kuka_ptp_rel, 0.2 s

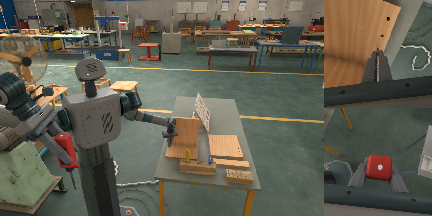R joints 149 47 -123 88 -43 77 160, 602 -266 785, 29 41 -87, 82 -57 0, 42. L joints -52 16 54 106 -142 87 -63, -62 648 55, -20 8 -98, -36 -93 0, 6. Torso joints 886. Base. Camera 1235 -365 1220, -73 53 -44, 59 81 -1

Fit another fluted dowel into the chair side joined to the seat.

R: GRIP(31.7)
L: PTP_REL {A1 0.09, A2 -0.10, A3 -0.20, A4 -0.34, A5 -0.16, A6 -0.37, A7 -0.11}
L: GRIP(0.0)
